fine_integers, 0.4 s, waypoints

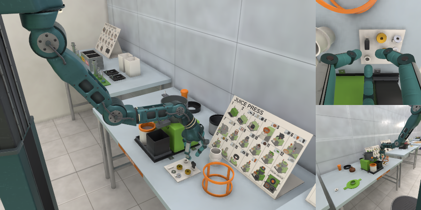R 580 42 91, -1 0 -100, -98 18 1, 32, tips 0 -24 152, 21 12 152, -21 12 152. Base. Camera 269 -895 860, 15 87 -46, 98 -18 -2
57967,4218,9126,20024,-24092,-98,3170,0,-2410,15219,2108,1217,15233,-2079,1201,15194,0,0,0

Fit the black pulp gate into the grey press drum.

58514,3345,7646,20220,-23958,62,3182,0,-2429,15226,2090,1191,15194,-2091,1249,15206,1,0,2
